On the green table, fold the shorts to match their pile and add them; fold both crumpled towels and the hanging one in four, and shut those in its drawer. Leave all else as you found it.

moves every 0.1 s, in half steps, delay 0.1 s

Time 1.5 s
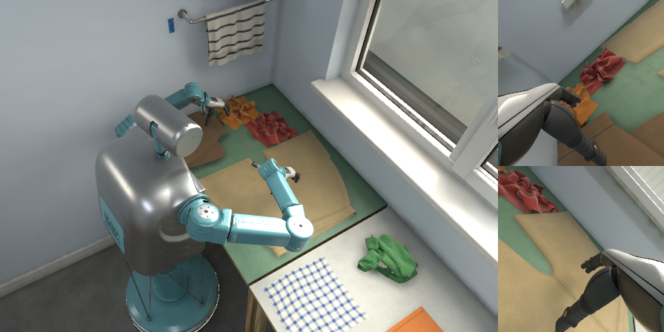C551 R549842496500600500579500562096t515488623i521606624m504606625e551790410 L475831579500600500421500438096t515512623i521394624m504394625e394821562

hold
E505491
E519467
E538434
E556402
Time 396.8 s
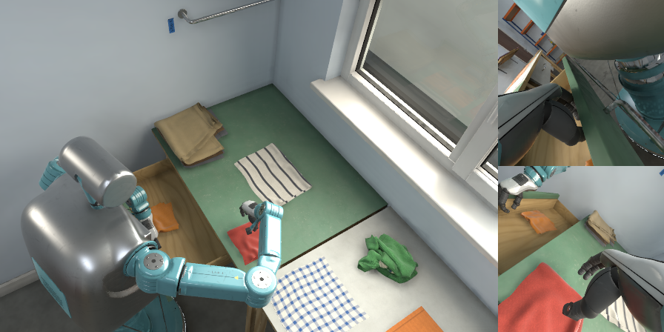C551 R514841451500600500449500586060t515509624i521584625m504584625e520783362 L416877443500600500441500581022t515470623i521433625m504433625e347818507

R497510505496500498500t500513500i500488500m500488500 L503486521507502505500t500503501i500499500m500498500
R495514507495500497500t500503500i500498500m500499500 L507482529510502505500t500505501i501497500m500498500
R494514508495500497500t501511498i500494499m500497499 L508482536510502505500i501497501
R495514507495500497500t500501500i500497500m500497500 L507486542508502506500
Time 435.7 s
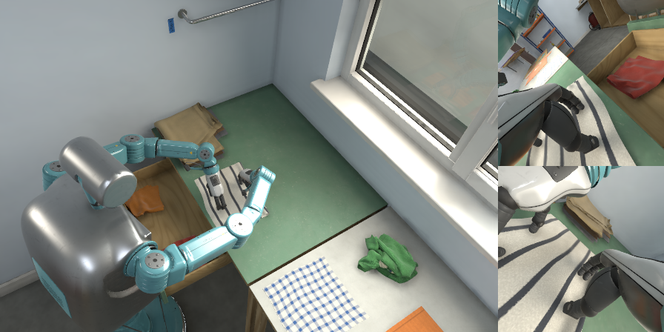C551 R510854499500600500453500588058t515510624i521583625m504583625e502794413 L479854482500600500450500586058t515490624i521417625m504416625e399799502

hold
Lm500500501
Rt500503500i500497500m500498501 Lt500496500i500503500m500502501
Rt500509500i500491500m500492500 L500502500500500500500t500490500i500508500m500508500
Rt500512500i500488500m500488500 Lt500487500i500512500m500512500
Rt500511500i500488500m500488500 L500502503t500489500i500512500m500512500
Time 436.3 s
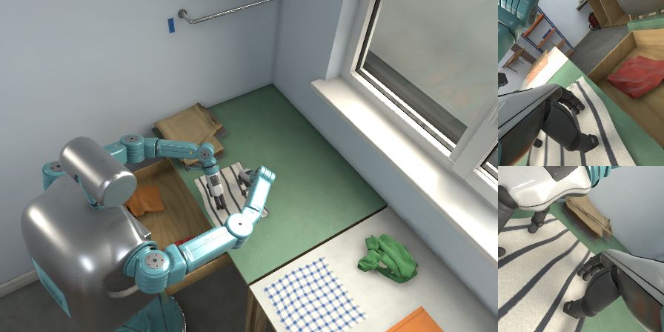C551 R510854499500600500453500588049t515514625i521578625m504579625e502794413 L479854481500600500450500586048t515484624i521422626m504421625e399799502

Rt500511500i500488500m500488500 Lt500490500i500513500m500512500
Rt500511500i500495500m500495500 Lt500491500i500506500m500505500
Rt500504500i500495500m500495500 Lt500498500i500506500m500505500
Rt500505500m500497500 Lt500497500m500504500
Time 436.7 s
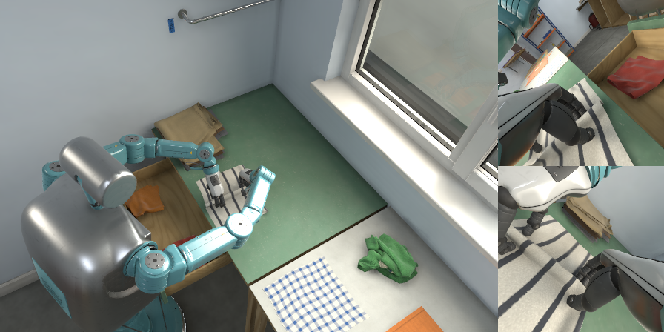C551 R510854499500600500453500588026t515526625i521566625m504567625e502794413 L479854482500600500450500586024t515473624i521434626m504433625e399799502

Rt501506498i500495499 Lt500496499i500505499m500502499
Rt502516495i500490497m500495498 Lt501486496i500511497m500505498
Rt502520494i500487496m500493498 Lt502480494i500514496m500507498
Rt501512497i500492498m500496499 L500502500t501487496i500509497m500505499
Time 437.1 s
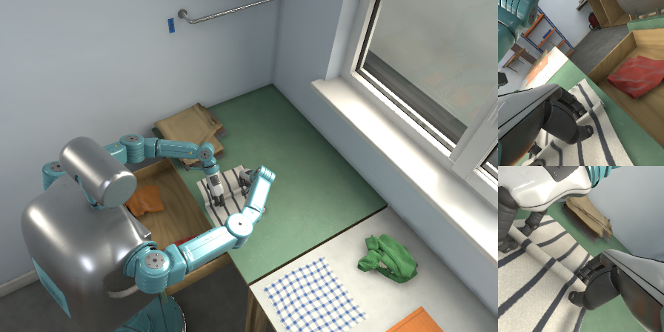C551 R510854499500600500453500588010t516536622i521558624m504562624e502794413 L479854482500600500450500586010t516465622i521442624m504438624e399799502

Rt500503500i500498500 Lt500496499i500503499
Rt499499501 Lt501500501i499502500
R503502500t499498501i500499500 Lt500502501i499500500m500499501
Rt499497502i500500501m500500501 L499502501t500503501
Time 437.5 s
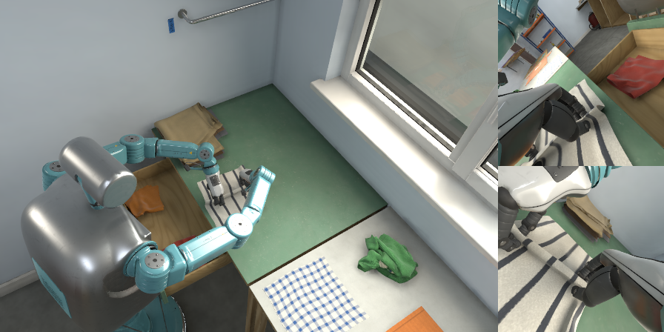C551 R510854499500600500453500588004t516540622i521557624m504560624e502794413 L479854482500600500449500586004t515461622i521444624m504440624e399799502

Rt499496502i500501501 Lt500503501i500500501m500500501
Lt500503502i501499501m500500501
Rm500499500 Lt500503502
Lt500502501i500499500
Rt500498500 Lt500501500m500501500
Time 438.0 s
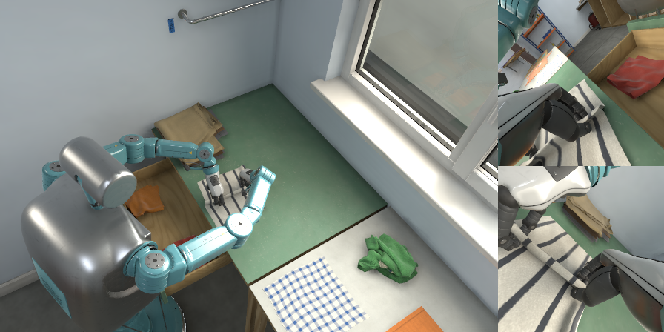C551 R511854499500600500453500588007t515536623i521557625m504559625e502794413 L479854482500600500450500586008t515465624i521443625m504441625e399799502

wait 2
Rt500498501m500500501
Rt500502500i500498500m500499500 Lt501498500i500502500m500501500
Rt501507498i500496499m500498499 Lt501493498i500505499m500502499
Rt501511497i499493498m500496499 Lt501489497i500508498m500504499
Rt501510497
Rm500497499
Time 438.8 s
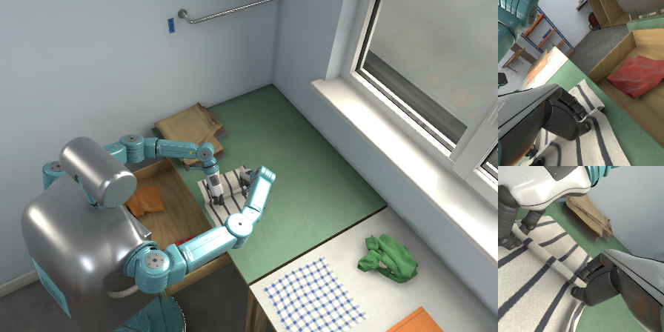C551 R511854499500600500453500588002t515539623i521555625m504557625e502794413 L478854482500600500450500586001t515461623i521446625m504443624e399799502

Rt501509497i500493498m500497499 Lt502491497i499507497m500503499
hold
Rm500497499
Rm500496499 Li500507498
hold
Rt501510497
R500504500i499493497
Lt502490497i499507497m500503499
Ri499492497
hold
R500502500 L501502501
R500496500 L501494501
R500486500e507486496 L500484500i500508497
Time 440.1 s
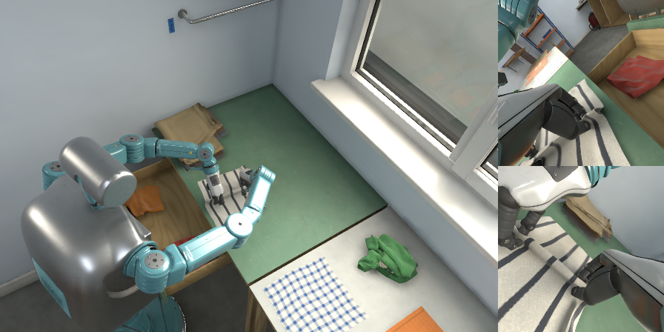C551 R510854499500600500453500588001t515539623i521555625m504556625e502794413 L479854482500600500450500586001t514461623i521446625m504444625e399799502

R500472500e510480494 L500474500
R500464500e510478494 L500464500
R500458500 L500458500
R500456500 L500456500
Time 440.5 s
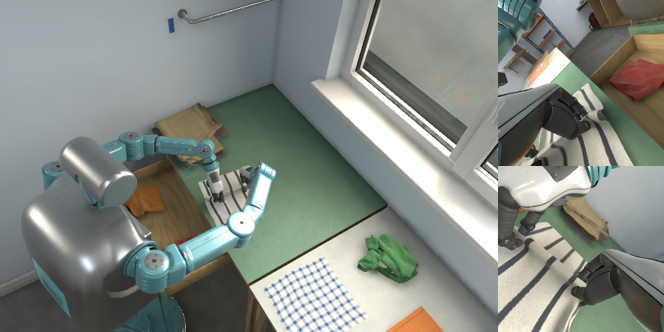C551 R510847499500600500453500588001t515539623i521554625m504556625e505790412 L479847482500600500449500586001t515461623i521446625m504444625e399795504

R500454500 L500456500
R499456501 L499454499
R499454501 L497454500
R496454501 L497454500
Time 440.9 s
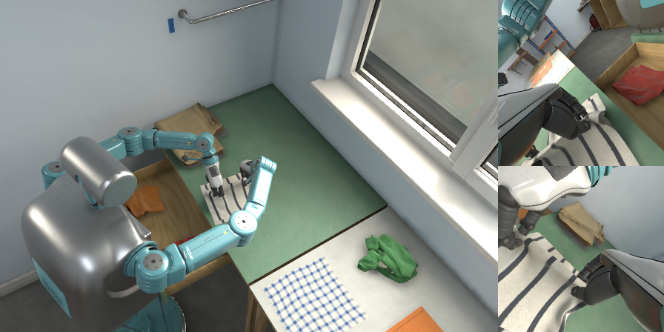C551 R510837499500600500453500588001t515539623i521554625m504556625e506785411 L478837482500600500449500586001t515461623i521446625m504444625e398791505

R496454501500498500500 L496454498500498500500
R494456500 L496454498
R493454501 L494456500
R496454501500498500500 L494456500499498501500
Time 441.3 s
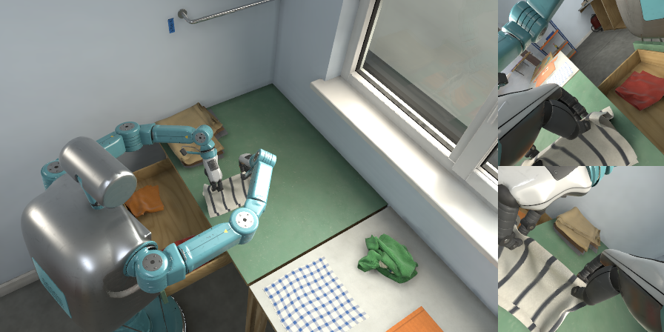C551 R509827499500600500452500588001t515539623i521554625m504556625e507781410 L477827482500600500449500586001t515461623i521446625m504444625e398786507

R493458501 L495458497
R493462501500498500500 L495462497500498500500
R496470501 L496468498
R496476501500498500500e499482501 L497478500
